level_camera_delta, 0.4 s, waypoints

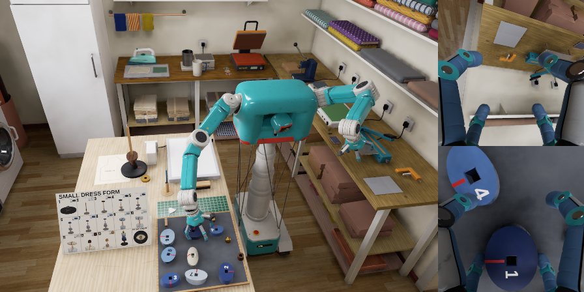R -38 1214 962, 27 96 -7, -84 20 -50, 99, tips 0 -56 123, 58 0 123, 0 57 123, -57 0 123. L 684 882 1188, 55 77 33, -83 44 34, 84, tips 0 48 123, 49 0 123, 0 -49 123, -49 0 123. Base. Camera 1257, 2 60 80, 100 -4 0

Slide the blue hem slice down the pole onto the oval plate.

R499502501500500500493t500503500i491500500m500496500r505500500 L500500500500500500501i500500500m500500500r500500500 B500500500
